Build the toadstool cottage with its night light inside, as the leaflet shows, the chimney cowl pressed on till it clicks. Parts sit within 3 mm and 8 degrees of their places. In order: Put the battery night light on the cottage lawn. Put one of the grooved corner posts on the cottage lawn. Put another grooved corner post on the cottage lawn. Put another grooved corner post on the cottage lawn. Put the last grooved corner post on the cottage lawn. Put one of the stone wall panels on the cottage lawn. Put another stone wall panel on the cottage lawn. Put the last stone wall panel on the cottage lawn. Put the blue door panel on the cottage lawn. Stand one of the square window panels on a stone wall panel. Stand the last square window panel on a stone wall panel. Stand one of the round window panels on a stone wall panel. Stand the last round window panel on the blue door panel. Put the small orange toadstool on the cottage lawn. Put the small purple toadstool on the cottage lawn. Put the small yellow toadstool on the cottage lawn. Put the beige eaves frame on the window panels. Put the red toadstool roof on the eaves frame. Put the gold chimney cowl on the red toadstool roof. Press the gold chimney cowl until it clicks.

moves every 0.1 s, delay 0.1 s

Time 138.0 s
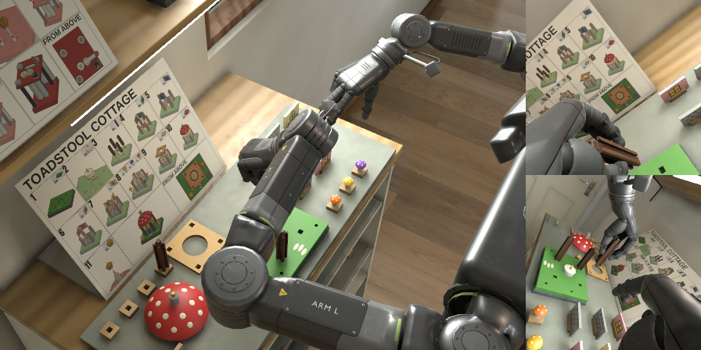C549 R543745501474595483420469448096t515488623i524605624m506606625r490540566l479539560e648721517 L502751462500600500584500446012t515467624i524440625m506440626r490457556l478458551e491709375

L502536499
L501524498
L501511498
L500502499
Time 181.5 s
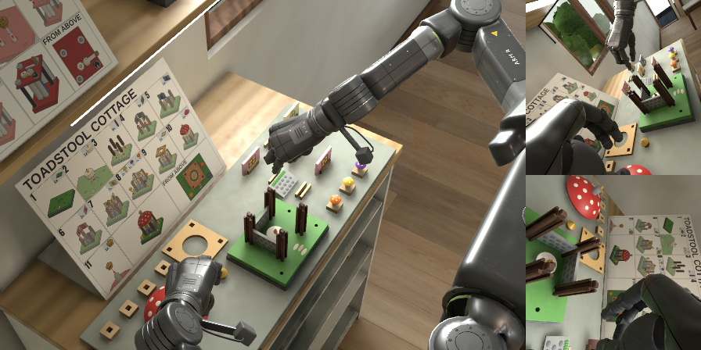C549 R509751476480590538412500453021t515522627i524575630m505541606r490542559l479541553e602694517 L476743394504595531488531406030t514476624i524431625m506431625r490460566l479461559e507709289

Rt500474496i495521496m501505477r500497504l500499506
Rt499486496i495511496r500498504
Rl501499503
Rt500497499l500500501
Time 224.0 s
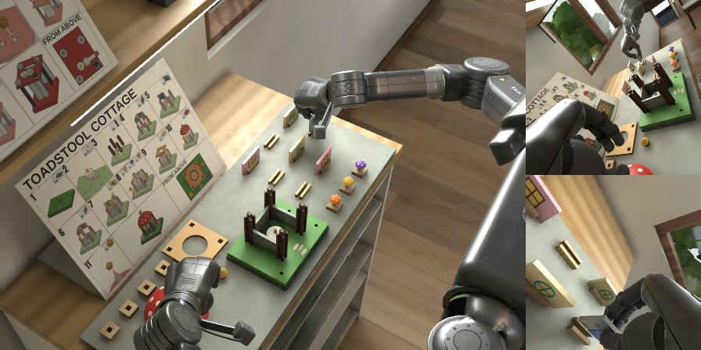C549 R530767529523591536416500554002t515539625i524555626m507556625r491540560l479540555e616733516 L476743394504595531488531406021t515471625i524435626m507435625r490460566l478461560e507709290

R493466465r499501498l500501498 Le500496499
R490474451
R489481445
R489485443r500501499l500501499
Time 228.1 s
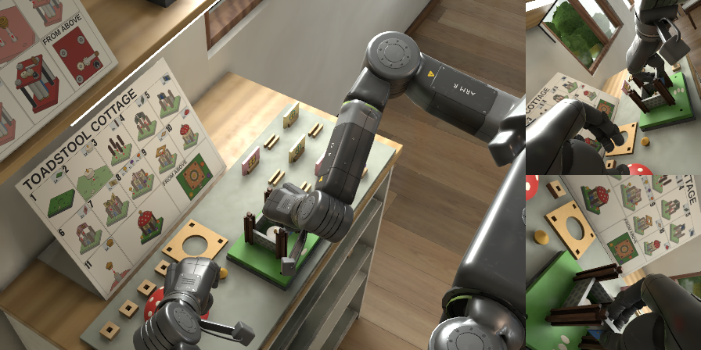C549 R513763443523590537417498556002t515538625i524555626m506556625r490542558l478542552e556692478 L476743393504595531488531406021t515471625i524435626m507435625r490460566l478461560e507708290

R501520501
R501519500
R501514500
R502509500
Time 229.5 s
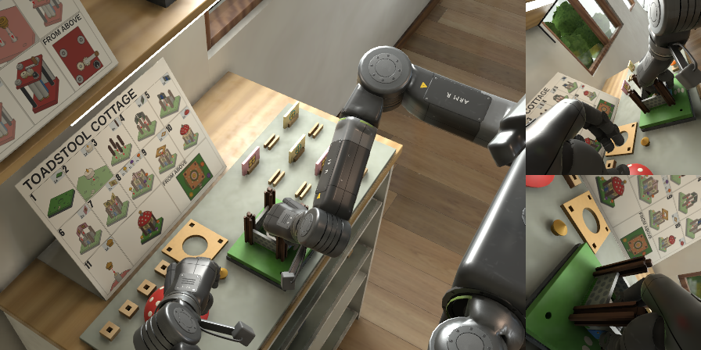C549 R513771443523590537417498556004t515537625i524556626m506556626r490542558l478542552e554697477 L476743393504595531488531406021t515471625i524435626m507435625r490460566l478461560e507708290

Rt500497500i500503500m500503500
Rt500492500i500508500m500508500r500499502l500499502
Rm500506500r500497504l501498505
Rr500497504
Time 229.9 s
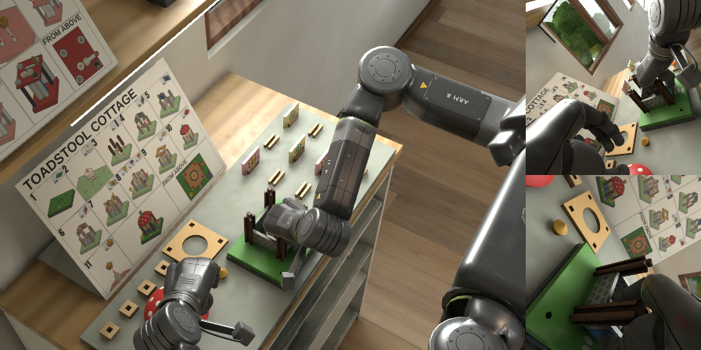C549 R513772443523590537417498556015t515532625i524562626m506562626r490542559l478541553e554697477 L476743393504595531488531406021t515471625i524435626m507435625r490460566l478461560e507708290

Rr500499505l500500503
Rl500500502
Rr500501503l500500502
R501493500l501499502
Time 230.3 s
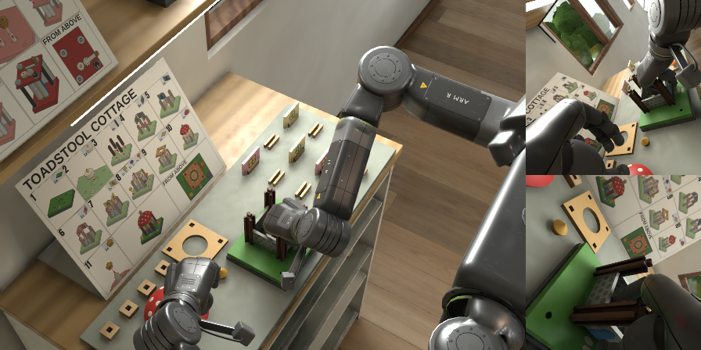C549 R513772443523590537417498556021t515529625i524565626m506565626r490540564l478540558e554697477 L476743393504595531488531406021t515471625i524435626m507435625r490460566l478461560e507708290

R501483500r500500502
R501469501r500500501
R501457501
R504456507499501501500
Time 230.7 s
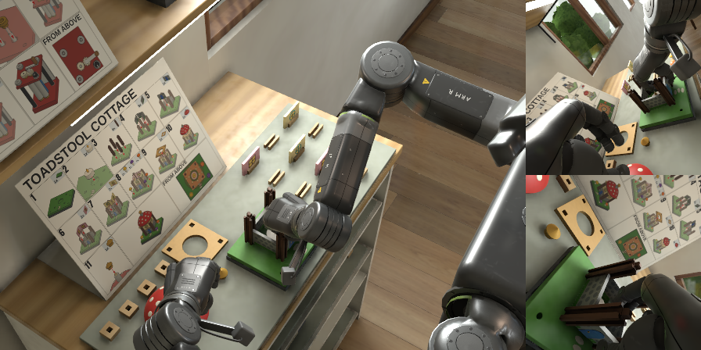C549 R513763443523590537417498556021t515529625i524565626m506565626r490540566l479539560e556691479 L476743393504595531488531406021t515471625i524435626m507435625r490460566l478461560e506708290

R508462517497500502500
R513474532494500503500
R517489545492499504500
R520499553491499505500
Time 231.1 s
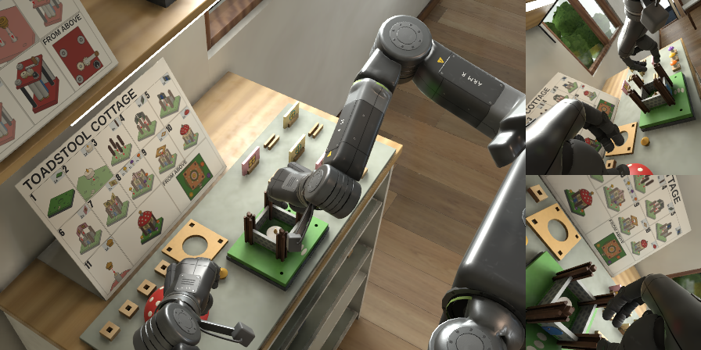C549 R516750451520593532417498556021t515528625i524565626m506565626r490540566l479539560e567686493 L476743393504595531488531406021t515471625i524435626m507435625r490460566l478461560e506708290

R521503554490499506500e557506551
R521503553490500506500e561508545
R521503554490500506500e567510540
R520503554490499506500e570515534
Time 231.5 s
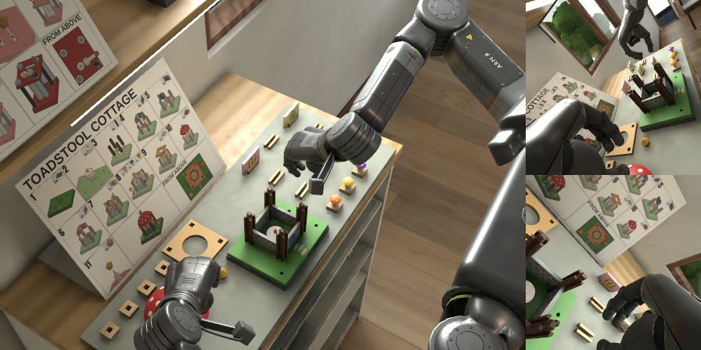C549 R523751473512598519417499555021t515529625i524565626m506565626r490540566l479539560e593690512 L476743394504595531488531406021t515471625i524435626m507435625r490460566l478461560e507708290

R520503553490499506500e570517526
R520505552490499506500e568516518
R519511549491499506500e561517511
R515519537493500505500
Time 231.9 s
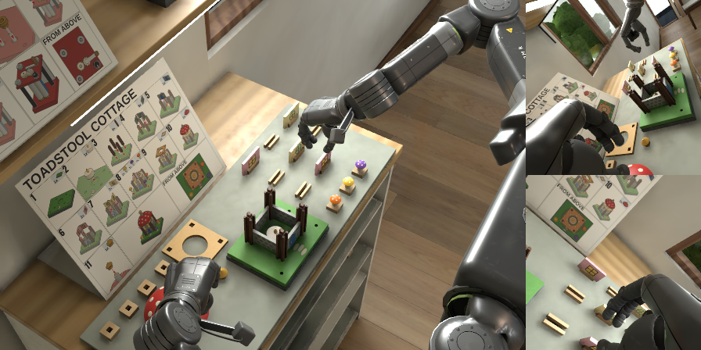C549 R531754494504600505416500554021t515528625i524565626m506565626r490540566l479539560e620696521 L476744394504595531488531406021t515471625i524435626m507435625r490460566l478461560e507708290

R509530523
R504539510499500501500
R501540503
R501534500
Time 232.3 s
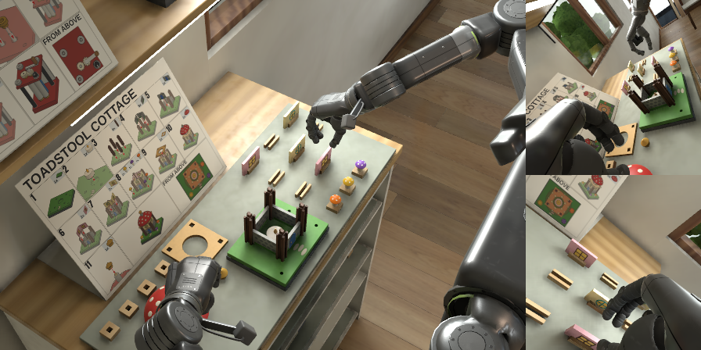C549 R534767502500600500416500554021t515528625i524565626m506565626r490540566l479539560e625704521 L476743394504595531488531406021t515471625i524435626m507435625r490460566l478461560e507708290

R501526500
R501517500e496504500
R501508500
hold
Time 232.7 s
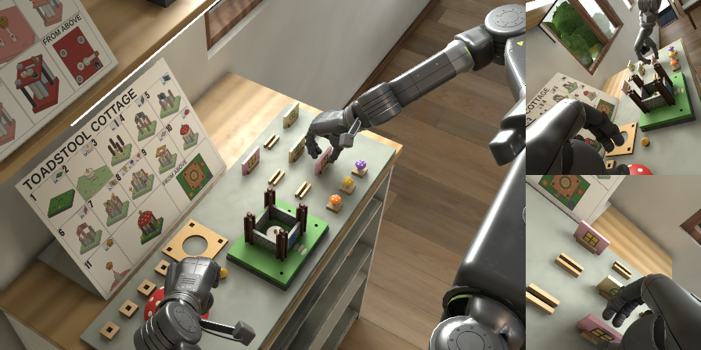C549 R534777503500600500416500554021t515528625i524565626m506565626r490540566l479539560e624706521 L476743394504595531488531406021t515471625i524435626m507435625r490460566l478461560e507708290

hold
hold
Rt500507500i500494500m500494500
hold
Rt500507499i499493499m500494499
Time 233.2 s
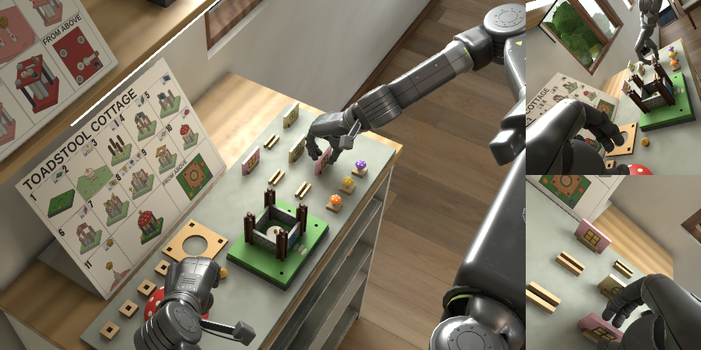C549 R534777503500600500416500554012t515533625i524561626m506560626r490540566l479539560e624706521 L476743394504595531488531406021t515471625i524435626m507435625r490460566l478461560e507708290

Rt500507499i499493499m500494499
Ri500494500m500494500
Rt500504500
Rt500502499i500500499m500500499
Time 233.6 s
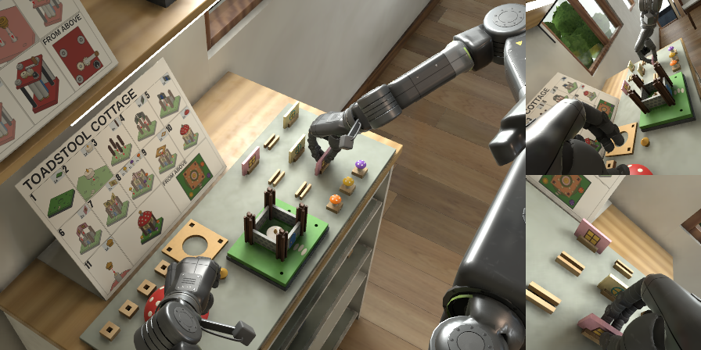C549 R534777503500600500416500554003t515537625i524555626m507555626r490540566l479539560e624706521 L476743394504595531488531406021t515471625i524435626m507435625r490460566l478461560e507708290

Rt501507497i499498498m499498498r500501498l500500498
R501496500t501508497r500500497
R500487500i499496499m500496499l500500497
R499478498m500496498r500500497
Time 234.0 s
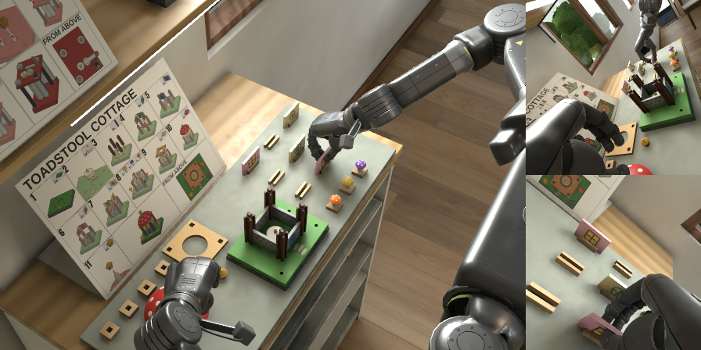C549 R534775503500600500416500554002t515538624i524556625m506556625r490540563l479539557e624706521 L476743394504595531488531406021t515471625i524435626m507435625r490460566l478461560e507708290

R497473495r500500497l501501498
R491470487r500500497l501501498
R481466476
R474467466m500497499r500501497l500500498e461481495
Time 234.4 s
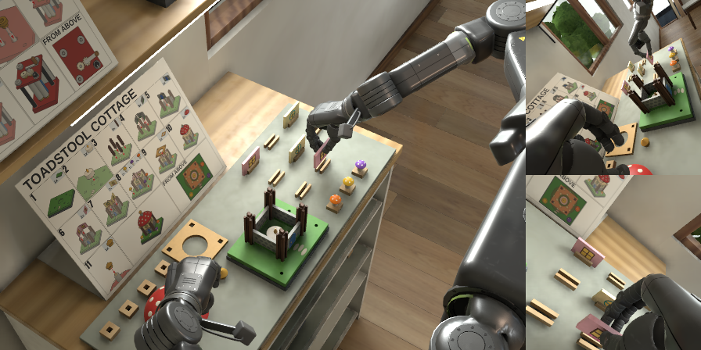C549 R530763497500600500416500554002t515538624i524555625m506555625r490540560l479540555e620701521 L476743394504595531488531406021t515471625i524435626m507435625r490460566l478461560e507708290

R470469461e454480492
R469471460e453480488
R470473460r499501499l500501499
R470472459
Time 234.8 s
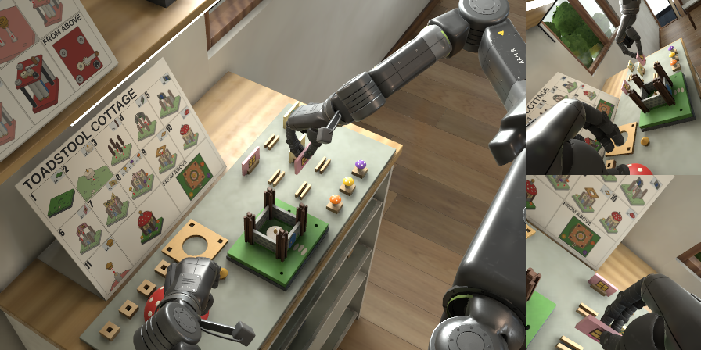C549 R517751481500600500416500554002t515538624i524555625m506555625r490541558l479540553e601694516 L476744394504595531488531406021t515471625i524435626m507435625r490460566l478461560e507709290

R470472460
R470475459e456484475
R470477459e457484471
R473486463e463490473
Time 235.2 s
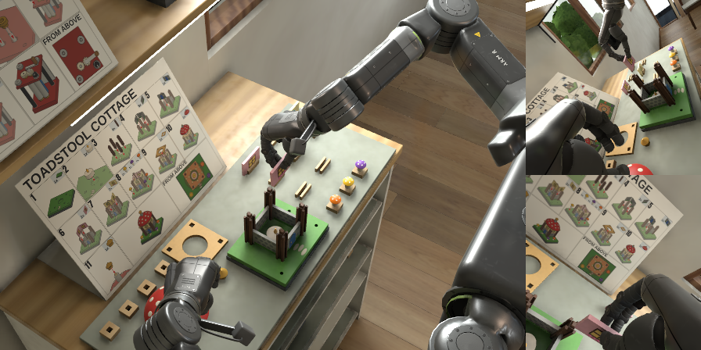C549 R504741464500600500416500554002t515538624i524555625m506555625r490541558l478541553e583687506 L476743393504595531488531406021t515471625i524435626m507435625r490460566l478461560e507708290

R478498470e470497477
R486510480
R494519490
R499518497
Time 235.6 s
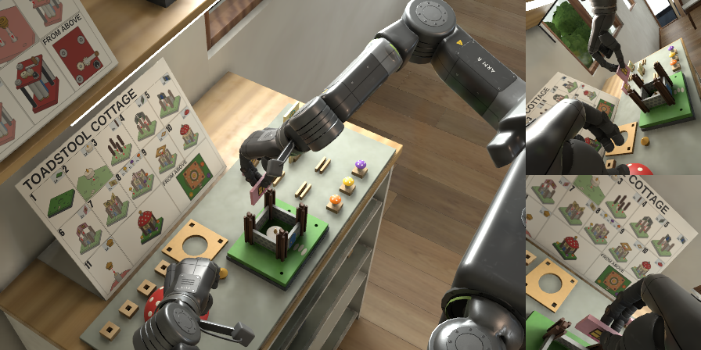C549 R497744454500600500416500554002t515538624i524555625m506555625r490541558l478541553e573688499 L476744393504595531488531406021t515471625i524435626m507435625r490460566l478461560e506708290

R501510500
hold
hold
hold
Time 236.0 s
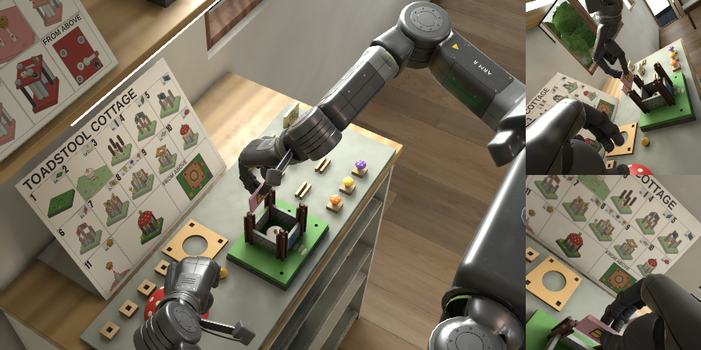C549 R497747454500600500416500554002t515538624i524555625m506555625r490541558l478541553e573690499 L476743394504595531488531406021t515471625i524435626m507435625r490460566l478461560e507708290

R502501501501500503500
R503503501502499506500
R503504500
R502503500501500502500
